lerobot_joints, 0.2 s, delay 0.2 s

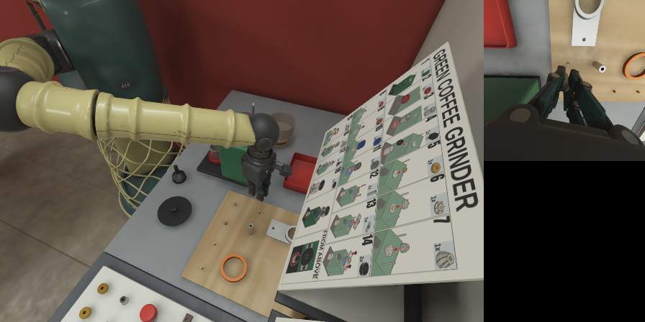R joints 106 5 67 78 -69 -73 49, 791 179 875, 0 0 -100, 31 -95 0, 9. Torso joints 560. Camera 1130 -86 1491, -56 35 -75, 55 84 -2
{"j1.pos": 105.7, "j2.pos": 4.9, "j3.pos": 66.7, "j4.pos": 78.0, "j5.pos": -69.4, "j6.pos": -72.6, "j7.pos": 48.8, "grip.pos": 8, "t1.pos": 560.4}

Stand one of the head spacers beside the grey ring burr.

{"j1.pos": 111.4, "j2.pos": 6.7, "j3.pos": 70.4, "j4.pos": 83.1, "j5.pos": -66.1, "j6.pos": -76.7, "j7.pos": 47.3, "grip.pos": 0, "t1.pos": 560.0}
